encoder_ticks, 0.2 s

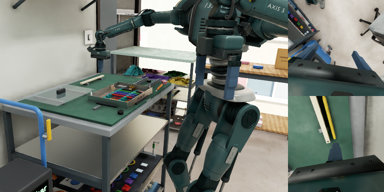R joints 81 76 -104 64 -81 68 -59, 414 -605 897, 0 0 -100, 72 -69 0, 0. L joints 18 86 -4 105 90 -105 16, 360 478 1089, 0 0 -100, 0 100 0, 110. Torso joints 459. Base. Camera 725 993 1251, -34 -89 -30, -94 34 4
2969,2907,861,2778,1122,2822,1375,0,2254,3030,2006,3244,3076,855,2229,110,459,0,0,2048

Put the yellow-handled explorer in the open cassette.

2946,2891,857,2759,1131,2807,1365,0,2258,3027,2004,3243,3074,852,2229,110,459,0,0,2048
